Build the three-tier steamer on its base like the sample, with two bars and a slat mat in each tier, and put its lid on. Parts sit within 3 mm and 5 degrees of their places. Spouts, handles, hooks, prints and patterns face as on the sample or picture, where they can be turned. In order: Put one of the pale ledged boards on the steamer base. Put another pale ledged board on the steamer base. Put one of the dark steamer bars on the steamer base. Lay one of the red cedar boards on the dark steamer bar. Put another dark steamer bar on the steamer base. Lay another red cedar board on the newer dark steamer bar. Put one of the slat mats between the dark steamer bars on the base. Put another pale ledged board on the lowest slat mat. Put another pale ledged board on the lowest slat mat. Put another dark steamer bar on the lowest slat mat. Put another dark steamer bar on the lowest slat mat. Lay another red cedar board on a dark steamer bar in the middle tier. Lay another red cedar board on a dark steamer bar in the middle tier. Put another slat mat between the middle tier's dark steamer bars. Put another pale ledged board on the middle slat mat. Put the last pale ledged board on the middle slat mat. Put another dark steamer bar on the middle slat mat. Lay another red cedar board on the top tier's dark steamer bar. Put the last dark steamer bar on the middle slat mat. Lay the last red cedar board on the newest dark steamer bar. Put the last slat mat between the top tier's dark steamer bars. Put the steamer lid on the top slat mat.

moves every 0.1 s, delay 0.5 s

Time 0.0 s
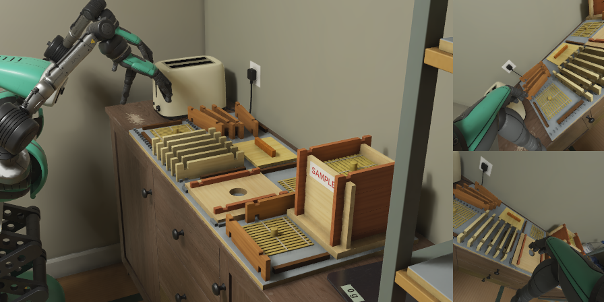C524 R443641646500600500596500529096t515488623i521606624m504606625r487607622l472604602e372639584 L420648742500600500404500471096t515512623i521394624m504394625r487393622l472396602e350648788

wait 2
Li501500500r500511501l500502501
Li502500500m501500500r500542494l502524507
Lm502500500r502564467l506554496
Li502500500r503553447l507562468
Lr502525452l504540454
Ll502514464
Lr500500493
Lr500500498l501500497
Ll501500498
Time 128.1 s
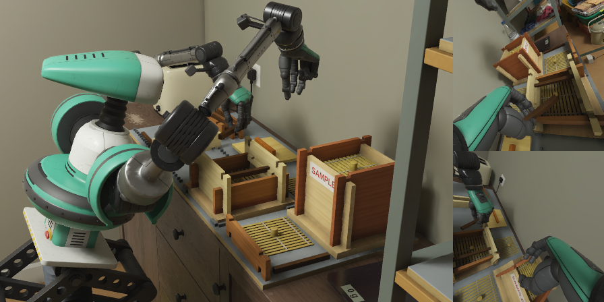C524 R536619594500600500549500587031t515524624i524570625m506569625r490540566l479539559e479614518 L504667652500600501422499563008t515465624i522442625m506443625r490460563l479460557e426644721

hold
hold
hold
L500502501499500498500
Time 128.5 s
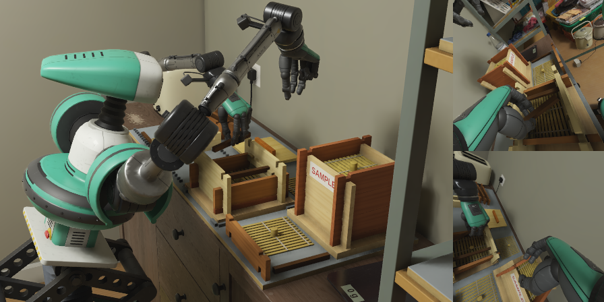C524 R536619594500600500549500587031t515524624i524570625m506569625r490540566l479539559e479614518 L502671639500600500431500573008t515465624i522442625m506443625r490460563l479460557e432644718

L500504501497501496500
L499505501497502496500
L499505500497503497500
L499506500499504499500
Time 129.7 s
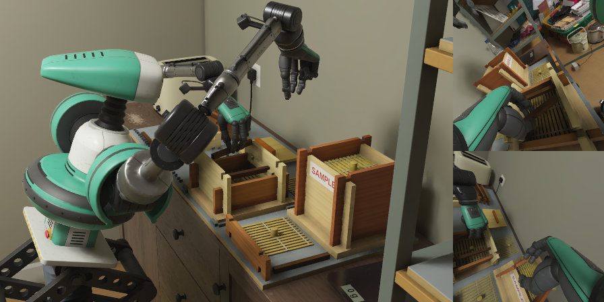C524 R536619594500600500549500587031t515524624i524570625m506569625r490540566l479539559e479614518 L502676640505600495438506578008t515465624i522442625m506443625r490460563l479460557e430650721

L500506500500509500500
L500505500500508500500
L499505500500506500500
L500505500500504500500
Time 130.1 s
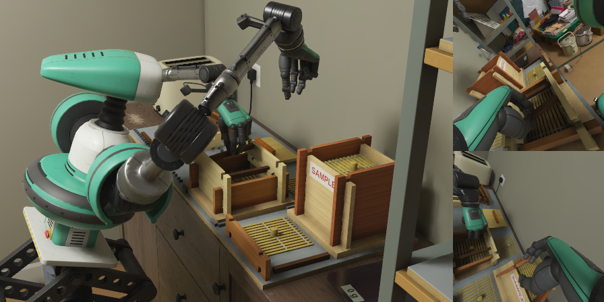C524 R536619594500600500549500587031t515524624i524570625m506569625r490540566l479539559e479614518 L502678640504600495447506585008t515465624i522442625m506443625r490460563l479460557e431652721

L500505500500503500500
L500506500
L499506500
L499506500
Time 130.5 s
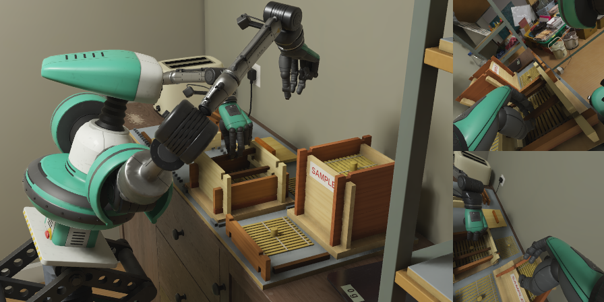C524 R536619594500600500549500587031t515524624i524570625m506569625r490540566l479539559e479614518 L502681640503600495459506591008t515465624i522442625m506443625r490460563l479460557e433655720

L500505500
L500503500
hold
hold
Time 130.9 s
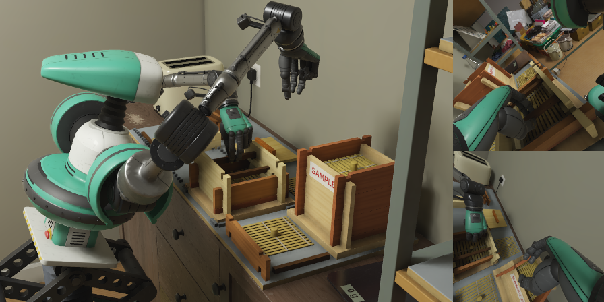C524 R536619594500600500549500587031t515524624i524570625m506569625r490540566l479539559e479614518 L502684640503600494463506593008t515465624i522442625m506443625r490460563l479460557e434656720

Lt501492497i499504498m500504498
L500499500t500498500i500501500m500501500
Lt500501500i500499500m500499500
Lt500501500i500499500m500498500
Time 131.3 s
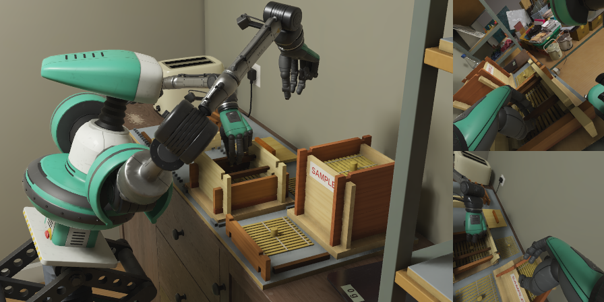C524 R536619594500600500549500587031t515524624i524570625m506569625r490540566l479539559e479614518 L502686640503600494463506593008t515465624i522442625m506443625r490460563l479460557e433657720

Lt500502500i500498500m500498500
Lt500502500i500497500m500497500
Lt500506500i500494500m500493500r500500501l500500501
Lt500505500i501495500r500500502
Li501496500l500500502
L500498500t500499500i501500500m501500500r500500502
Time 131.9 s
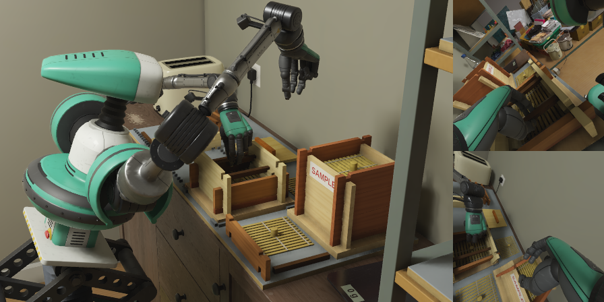C524 R536619594500600500549500587031t515524624i524570625m506569625r490540566l479539559e479614518 L502686640503600494463506593011t515467624i522440625m506441626r490460563l479460557e433657720

L499490500m500501500
L499481502500499500500
L499474514501493501500l501501501
L499474528501487502500e482485507
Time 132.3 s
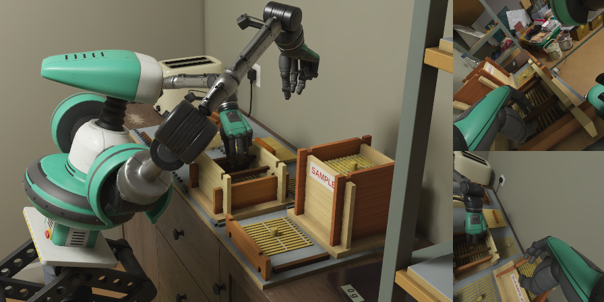C524 R536619594500600500549500587031t515524624i524570625m506569625r490540566l479539559e479614518 L502686640503600494463506593022t515472624i523435625m506435626r490460564l478460558e433657720

L498481541501483503500
L498490548501482503500
L498497550502482503500
L498501550501481504500
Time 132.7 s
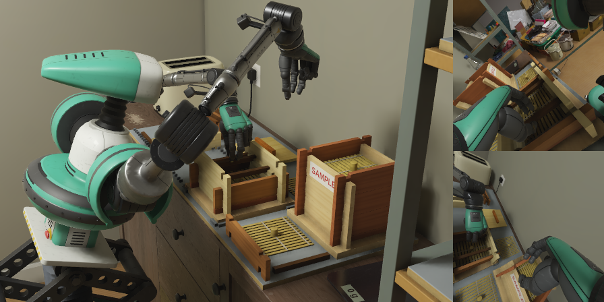C524 R536619594500600500549500587031t515524624i524570625m506569625r490540566l479539559e479614518 L502682640503600494462507592020t515471624i523435625m506435626r490460566l478460559e433656720

L498504550501481504500e474502508
L498505550501481504500e474502507
L498505550501481503500e477501505
L498506551500482504500e480502504
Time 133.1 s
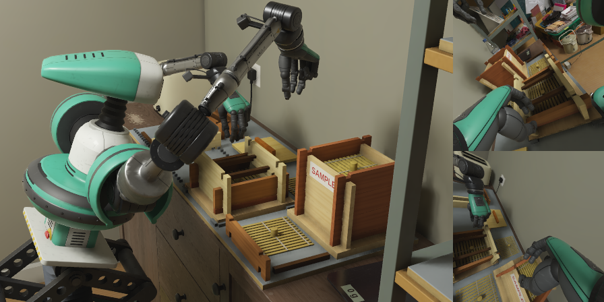C524 R536619594500600500549500587031t515524624i524570625m506569625r490540566l479539559e479614518 L501674658500600496440503580020t515470624i523435625m506435626r490460566l479461560e424652724

L498506551500482504500
L498506550500481504500
L498506550500481503500
L498506550500481503500
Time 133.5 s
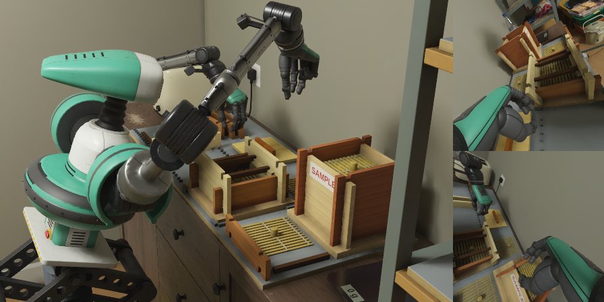C524 R536619594500600500549500587031t515524624i524570625m506569625r490540566l479539559e479614518 L500675679496600497420499561020t515470624i523435625m506435626r490460566l479461560e412654728

L498506551500481503500
L498506551499482503500
L498506551499482503500e495498500
L499506550499481503500
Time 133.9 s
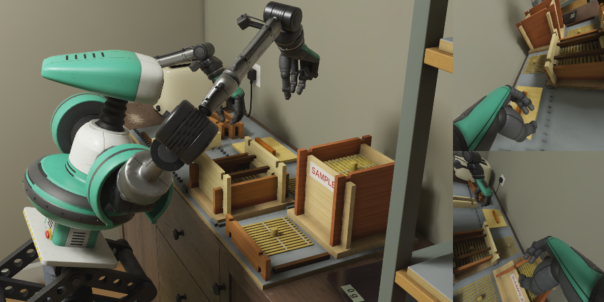C524 R536619594500600500549500587031t515524624i524570625m506569625r490540566l479539559e479614518 L499678701491599494407494537020t515470624i523435625m506435626r490460566l479461560e404655729

L498505550499481503500
L498508550498481503500
L498508551498481503500
L498508550498482503500
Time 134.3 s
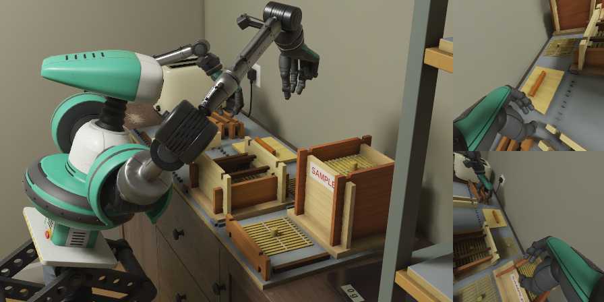C524 R536619594500600500549500587031t515524624i524570625m506569625r490540566l479539559e479614518 L498681722489599490401490511020t515470624i523435625m506435626r490460566l479461560e400657730

L498509547498482502500
L498510543498483501500
L499512530499488501500
L499512517500493501500e503499500
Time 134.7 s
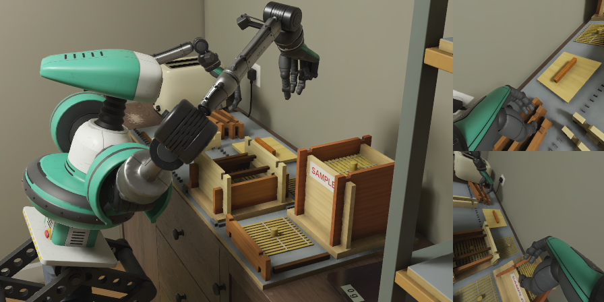C524 R536619594500600500549500587031t515524624i524570625m506569625r490540566l479539559e479614518 L497684743488598484402485483020t515470624i523435625m506435626r490460566l479461560e400657730

L500508506500497500500
hold
hold
hold
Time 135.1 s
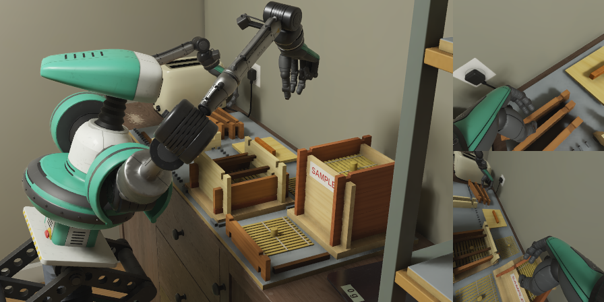C524 R536619594500600500549500587031t515524624i524570625m506569625r490540566l479539559e479614518 L496688762490597477410481460020t515470624i523435625m506435626r490460566l479461560e405657729

L500508499501500500500
L500516499
L500518499
L499515500
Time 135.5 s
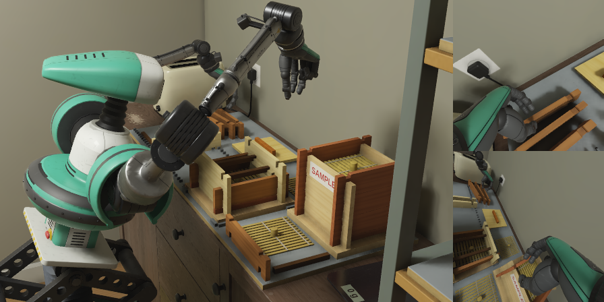C524 R536619594500600500549500587031t515524624i524570625m506569625r490540566l479539559e479614518 L496691765491597476412481457020t515470624i523435625m506435626r490460566l479461560e405657729

L499508500
hold
hold
L500500500t500499501i500503500m500503500
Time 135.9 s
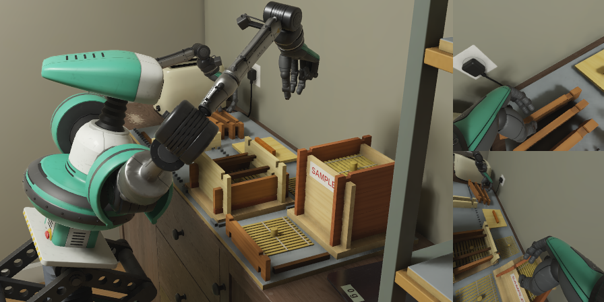C524 R536619594500600500549500587031t515524624i524570625m506569625r490540566l479539559e479614518 L496695764491597477412481457020t515470624i523435625m506435626r490460566l479461560e404658730

L500501500t500497501i500505500m500505500
Lt500496500i500505500m500505500
Lt500494500i500505500m500506500
Lt500494500i500505500m500506500
Lt500499500i500505500m500506500
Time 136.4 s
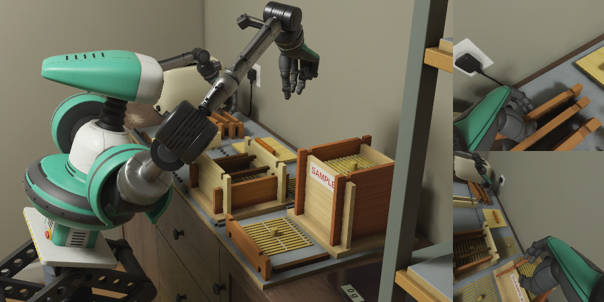C524 R536619594500600500549500587031t515524624i524570625m506569625r490540566l479539559e479614518 L496698764491597477412482457020t515470624i523436625m506435626r490460566l479461560e404660730

Lt501490498i498504499m499506497
Lt502485495i498506498m499506497
Lt502484495
hold
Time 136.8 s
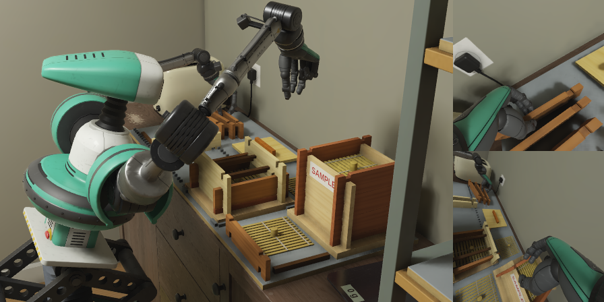C524 R536619594500600500549500587031t515524624i524570625m506569625r490540566l479539559e479614518 L496698764491597477412481457011t515467625i524441626m506441626r490460566l479461560e404660730

Lt501487496
hold
hold
hold
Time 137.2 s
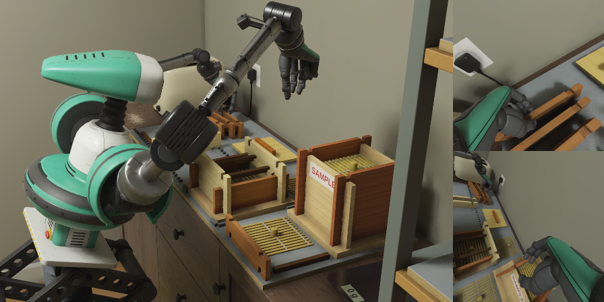C524 R536619594500600500549500587031t515524624i524570625m506569625r490540566l479539559e479614518 L496698764491597477412482457008t515466625i523443626m505443626r490460566l479461560e404660730

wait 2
L500491500
L500480500
L500464499
L500455496500501500500
L500455485500507500500
L501463472501514499500e501486498
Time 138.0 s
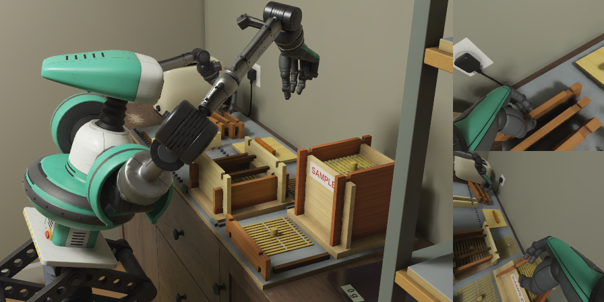C524 R536619594500600500549500587031t515524624i524570625m506569625r490540566l479539559e479614518 L496698764491597477412482457008t515465625i523442626m505443626r490460566l479461560e404660730

L502474462501518499500
L503483455500519499500
L503489452499519499500
L503490452500519498500
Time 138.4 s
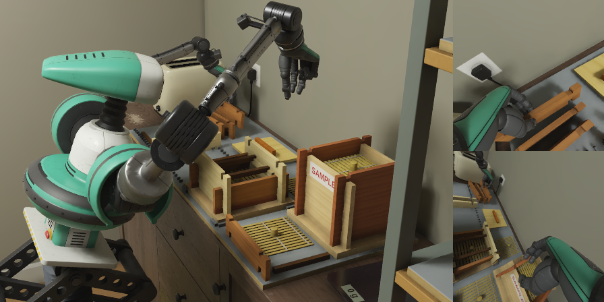C524 R536619594500600500549500587031t515524624i524570625m506569625r490540566l479539559e479614518 L496686764491597477412482457008t515465625i523442626m505443626r490460566l479461560e406656729

L502490452500519498500
L502490451499519499500
L502490451499519499500e505494499
L503490452499519499500
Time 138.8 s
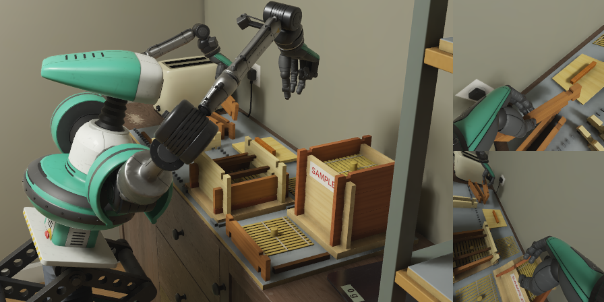C524 R536619594500600500549500587031t515524624i524570625m506569625r490540566l479539559e479614518 L497674752488597480405483475008t515465625i523442626m505443626r490460566l479461560e406653729

L503489452499519499500
L503490452499519499500
L502490452499519499500
L502490452499519499500
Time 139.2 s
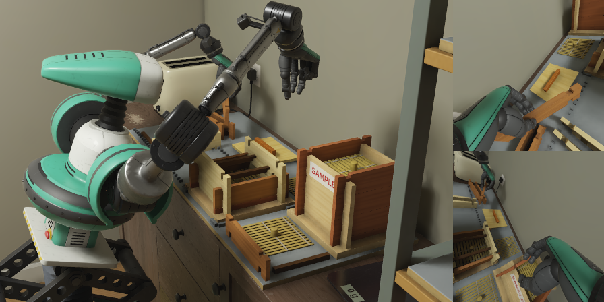C524 R536619594500600500549500587031t515524624i524570625m506569625r490540566l479539559e479614518 L498670729485598485401485505008t515465625i523442626m505443626r490460566l479461560e406653729

L502489452498519499500e518492494
L502489452498519499500
L502489452499518499500
L503490452499518499500
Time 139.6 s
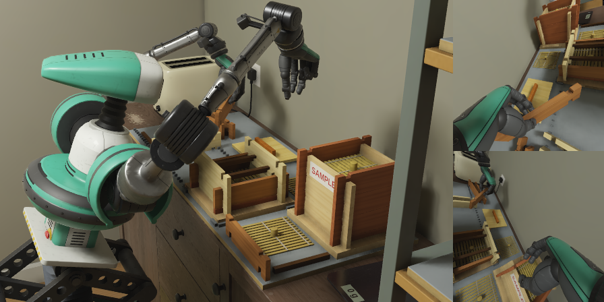C524 R536619594500600500549500587031t515524624i524570625m506569625r490540566l479539559e479614518 L499666709482598489406487533008t515465625i523442626m505443626r490460566l479461560e410651728

L503490452498519499500
L502490452498519499500e526492486
L502490452498519499500e525491484
L502492453499518499500
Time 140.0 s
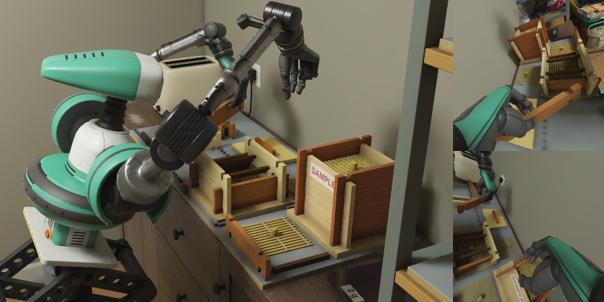C524 R536619594500600500549500587031t515524624i524570625m506569625r490540566l479539559e479614518 L500661689481598493419489557008t515465625i523442626m505443626r490460566l479461560e418648725

L502503460499517499500
L501514469499515500500
L501520483499509500500
L500518494
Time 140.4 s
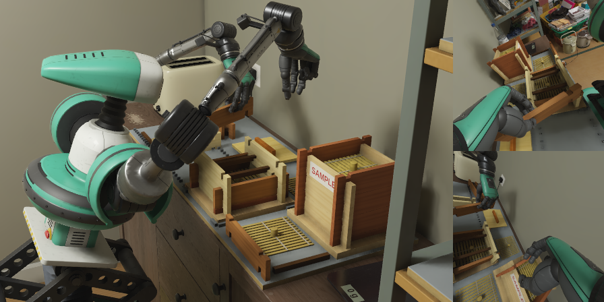C524 R536619594500600500549500587031t515524624i524570625m506569625r490540566l479539559e479614518 L501658669481598496437491577008t515465625i523442626m505443626r490460566l479461560e429646720

L499511501
L499504501
hold
hold
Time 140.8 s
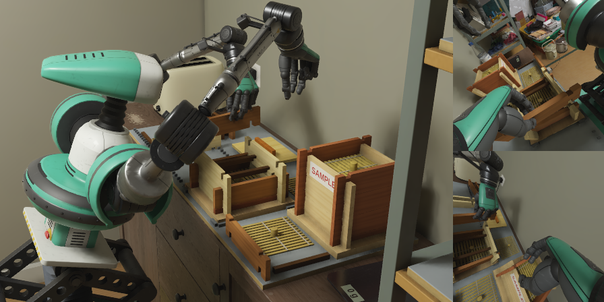C524 R536619594500600500549500587031t515524624i524570625m506569625r490540566l479539559e479614518 L502658652481598500458492591008t515465625i523442626m505443626r490460566l479461560e439645714

L500503500499501501500
L500508500498502502500
L500512500498501502500e499505502
L500514500e498505503
